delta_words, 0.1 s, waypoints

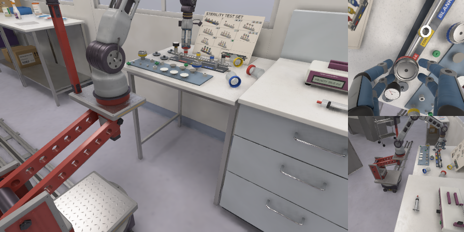R 80 344 1357, -1 100 -1, -13 -1 -99, 53, tips 19 -35 147, 18 34 146, -18 34 147, -18 -34 146. Base. Camera 1316, 0 55 83, 100 0 0

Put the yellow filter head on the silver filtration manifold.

R right 1 near 1 tipaway 0 open 1t500499500i500501500m500501500r500497500 B500500500
